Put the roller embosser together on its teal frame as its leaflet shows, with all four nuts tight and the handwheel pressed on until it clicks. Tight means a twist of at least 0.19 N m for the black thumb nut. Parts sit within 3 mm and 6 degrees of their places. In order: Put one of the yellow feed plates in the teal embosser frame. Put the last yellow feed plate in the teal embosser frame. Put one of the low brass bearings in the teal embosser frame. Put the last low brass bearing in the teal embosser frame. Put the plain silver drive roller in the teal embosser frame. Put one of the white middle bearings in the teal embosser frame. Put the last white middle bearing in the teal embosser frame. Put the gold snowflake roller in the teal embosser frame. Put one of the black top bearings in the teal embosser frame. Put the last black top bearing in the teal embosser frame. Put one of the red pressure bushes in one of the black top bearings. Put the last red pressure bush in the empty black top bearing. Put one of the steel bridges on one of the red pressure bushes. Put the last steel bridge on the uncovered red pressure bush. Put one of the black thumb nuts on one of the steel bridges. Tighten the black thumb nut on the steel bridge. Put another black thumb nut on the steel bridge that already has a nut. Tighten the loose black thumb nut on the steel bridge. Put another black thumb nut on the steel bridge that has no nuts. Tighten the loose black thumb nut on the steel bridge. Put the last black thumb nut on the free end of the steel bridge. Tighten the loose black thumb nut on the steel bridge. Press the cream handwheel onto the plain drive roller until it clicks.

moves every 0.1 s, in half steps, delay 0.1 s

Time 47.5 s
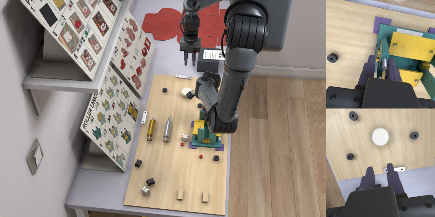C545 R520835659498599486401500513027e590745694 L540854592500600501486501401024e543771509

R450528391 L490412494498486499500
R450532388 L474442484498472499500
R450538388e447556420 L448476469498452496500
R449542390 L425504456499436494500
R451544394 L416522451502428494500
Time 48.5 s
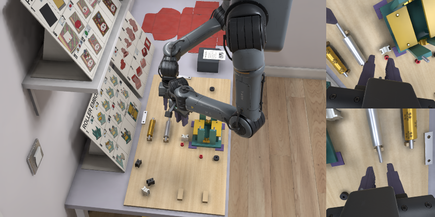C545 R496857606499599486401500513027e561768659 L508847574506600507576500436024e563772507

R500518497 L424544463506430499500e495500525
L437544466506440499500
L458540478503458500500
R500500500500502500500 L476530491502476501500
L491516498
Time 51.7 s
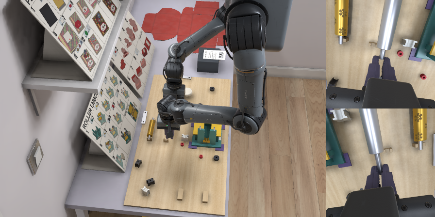C545 R503855604498599487401500513010e564768660 L498855564501599513599500487009e566771510

R563448493 L563448493
R566452493 L566450493
R567456491 L569454492
R570458491 L569454492
R571460489 L572458492
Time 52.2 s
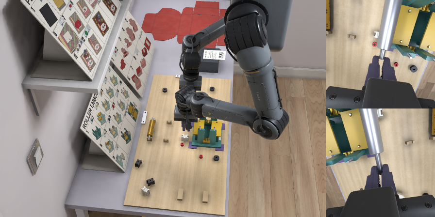C545 R521841602498599486401500513010e580767663 L516841562501599513599501487009e582767500

R573466491 L573464493
R570478491 L572478492
R565494491 L563494493
R541524495 L541522495e494492469
R515548497 L517546498e493502496
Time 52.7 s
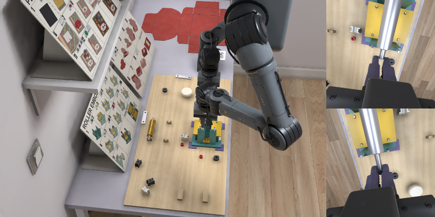C545 R540836600498599487401500514010e591761671 L534835560502599514599500487009e587760483

R502548501 L502546501e491506508
R500534500 L500534500e491506508
R500518500 L500518500e495504503
Le496502502
R500500500
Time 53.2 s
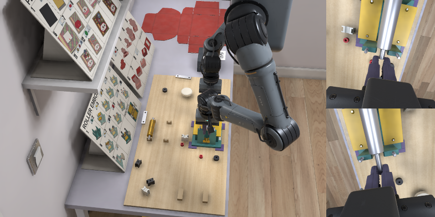C545 R541846600498599486401500513010e586760676 L535845560502599514599500487009e585761483

hold
L500500500
R501506498 L500508497500500500500
R501516496 L500518497
R501528496 L500530497
R500538497 L498538499
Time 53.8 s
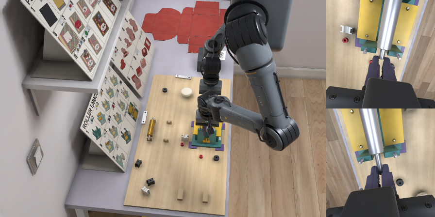C545 R541848599498599487401500513010e585760676 L535847559502599514599500487009e585761483

R500542500 L500542500
R500540500 L500540500
R500528500 L499530502
R500518500 L500520500
R501508498 L500510500
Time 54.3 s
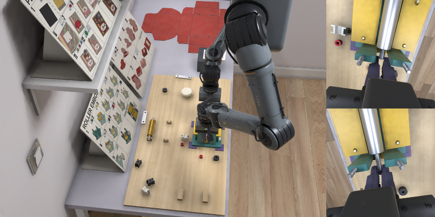C545 R541858599498599487401500513010e582762674 L535858559502599513599500487009e582763486

hold
hold
R500498500
hold
R500502500 L500504500
R500506500 L500508500
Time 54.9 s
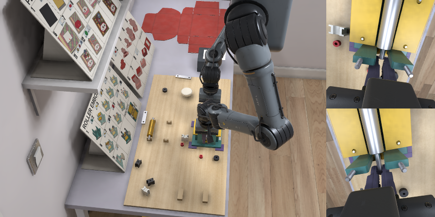C545 R541860599498599487401500513010e582762674 L535859559502599513599500487009e582764486

R500508500 L498510499
R500510500 L498510499
R500510500 L500510500
R500508500 L500508500
R500504500 L500504500
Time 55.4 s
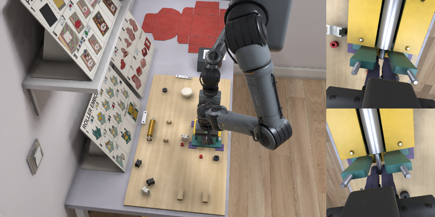C545 R541862599498599486401500513010e581762673 L535862559502599513599500487009e581764487

R500498500 L500498500
R500496500
L500498500
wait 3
R500500500500500500514 L500500500500500500514
R500500500500498500513 L500500500500500500513
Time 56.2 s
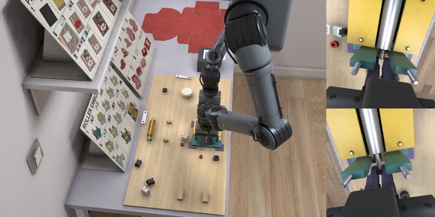C545 R541862599498599486401500513010e581762673 L535862559502599513599500487009e581764487

hold
hold
L500500500
hold
hold
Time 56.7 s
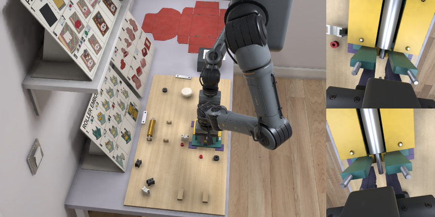C545 R541862599498599486401500513023e581762673 L535862559502599513599500487022e581764487

R500500500
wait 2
R500472500500500500510 L500474500500500500510
R500440500 L500444500
R500412500 L500426500
R500400500500504500500 L495422496500498500500
R492412494500516500500 L474446478497488500500
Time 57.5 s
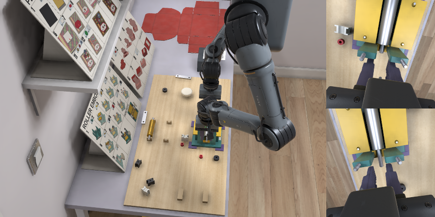C545 R541851599498599486401500513023e584760676 L535851559502599513599500487032e583762484

R483440486503532500500 L451476456496478499500
R466476469505550497500 L426496436496468499500
R454504459505566497500 L414506423494462501500
R447522451505572497500 L409512416494460501500
R448530454505572497500 L407516417496460499500
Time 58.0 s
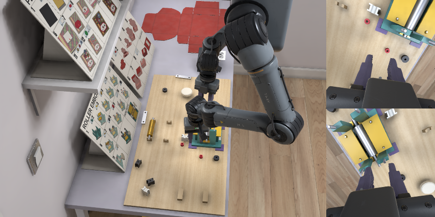C545 R534838593495599490412501548033e590764666 L520845546499599510599500510032e591761491

R452534455505572497500 L407518417494458498500
R453536456504574495500 L407518417493458499500
R453538456502574494500 L407518417493460499500
R458542457502572494500 L409520416494460498500
R460544461502570494500 L410522420494460498500
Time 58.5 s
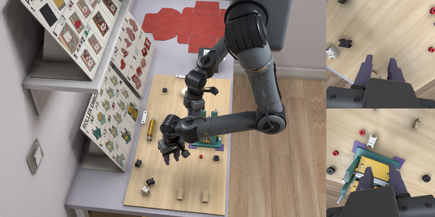C545 R521848580496600498464501593033e579771649 L495850523498600505588500547032e581768507

R464544465501566496500 L415524424494462498500
R476538475500548497500 L429524433494466498500
R489530488501528498500 L441524448497472497500
R497518497500512500500 L463524466498482499500
L480522481497490500500
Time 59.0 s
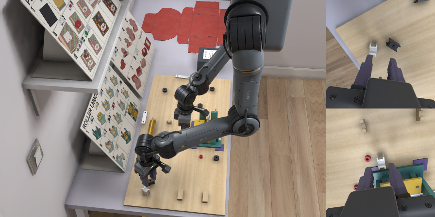C545 R513859573500600500515500599033e573772633 L474857504500600501567499574032e559772508

R502500501500500500500 L495514493
L500506500500498500500
hold
R500500500
R500502500
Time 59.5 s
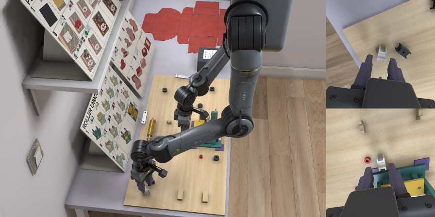C545 R513860572500600500517500599033e573772632 L471860502500600500563500577032e555772507

R500514503
R500528503
R500532503
R500528500
R500520500
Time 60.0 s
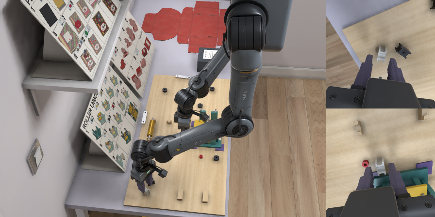C545 R513865573500600500517500599033e572772631 L471860502500600500563500577032e555772507

R501514498
hold
hold
hold
R502500501
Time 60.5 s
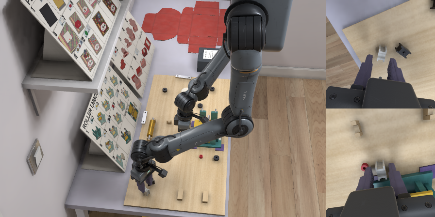C545 R513868573500600500517500599033e571772629 L471860502500600500564500577032e555772507

hold
hold
R500500500500498500468
hold
hold
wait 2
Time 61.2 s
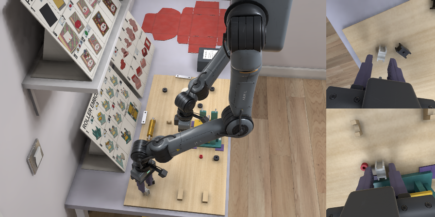C545 R513868573500600500516500599026e571772630 L471860502500600500564500577032e555772507

hold
hold
hold
R500488500
R502466501
R508440506
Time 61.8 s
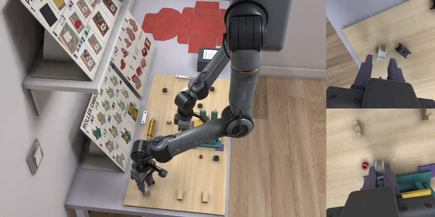C545 R513866573500600500516500599016e571772630 L471860502500600500564500577032e555772507

R517416514
R531404526500498500500
R546406536
R561416543501498498500
R570426551501498498500
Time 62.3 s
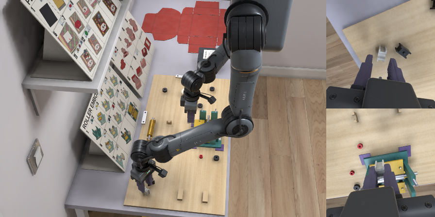C545 R521842579499600499515501599016e581771643 L471860502500600500564500577032e555772507

R573444553
R570468553
R556498542
R534530525500498500500
R515544510 L498498499
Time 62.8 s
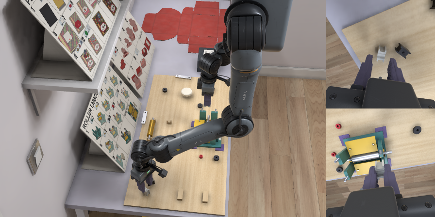C545 R539833592500600500514500599016e592765663 L471860502500600500564500577032e555772507

R505540504
R500526500
hold
hold
hold
hold
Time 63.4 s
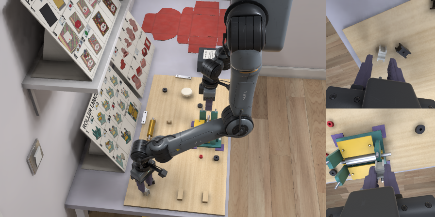C545 R540841593500600500513500599016e594765662 L471860502500600500564500577032e555772507

R501502498
R503506497
R501510496
R500510497
R500510500
R502508501
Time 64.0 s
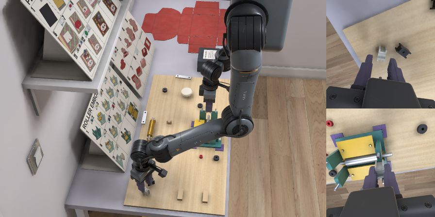C545 R540843592500600500513500599016e594765661 L471860502500600500564500577032e555772507

R500506500
hold
hold
hold
R500514500
R500530500e496504492
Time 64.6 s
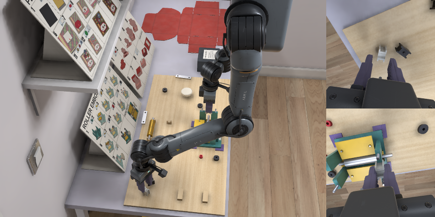C545 R540844592500600500513500599016e594765660 L471860502500600500564500577032e555772507

R500538500e495504491
R500538500e496504489
R500536500e499504486
R500534500e497504487
R502526501
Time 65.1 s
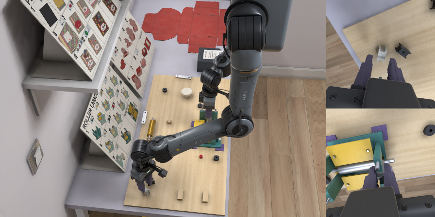C545 R540854592500600500513500599016e593766658 L471860502500600500564500577032e555772507

R500514500
R500506500
hold
hold
R500502500501500498514 L504514501e501502506
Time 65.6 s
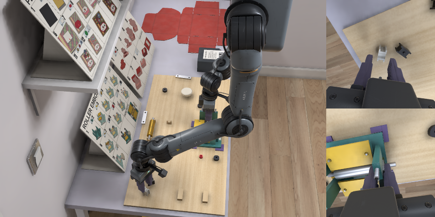C545 R540857592500600500513500599016e593767656 L471860502500600500564500577032e555772507

R500502500501500498508 L508528499
L507532501
L501528498
L500520500
L501514498
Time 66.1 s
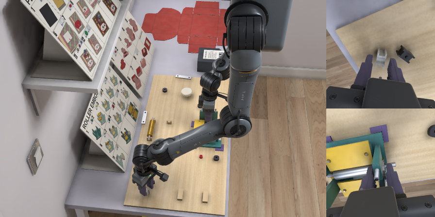C545 R540858592501600500513500599024e593767656 L472867502500600500563500577032e554772507

hold
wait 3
R500500500500500500518 L500500500500500500468
hold
hold
hold
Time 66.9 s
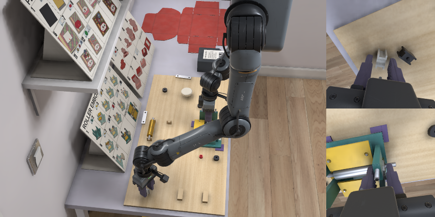C545 R540858592501600500513500599024e593767656 L472868502500600500563500577032e553772507

hold
hold
hold
hold
R500484500 L502488504
R500456500 L505464507500496500500
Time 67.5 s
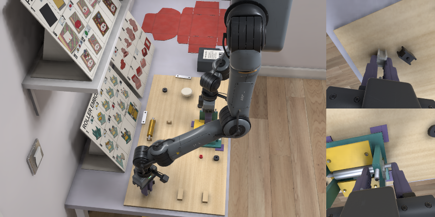C545 R540858592501600500513500599042e593767656 L472868502500600500563500577016e553772507

R496440502500494500500 L522446521500492500500
R483442502500486500500 L547436544500486500500
R458458504500468500500 L565436562500482500500
R424480504500446500500 L575440573500482500500
R398500506500430500500 L578446575500482500500
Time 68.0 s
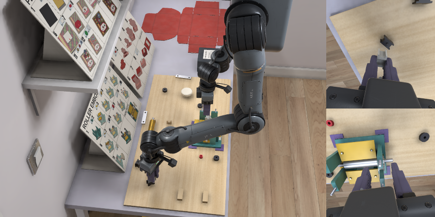C545 R535844592500600500500500600042e593766658 L481853511500600500556500583016e568771511

R390508507500424500500 L581454578501480498500
R390512507500422500500 L582458579501480498500
R391514508500422500500 L583462582500480500500
R390518507500424500500 L583466582500482500500
R390520507500424500500 L584468583501482498500
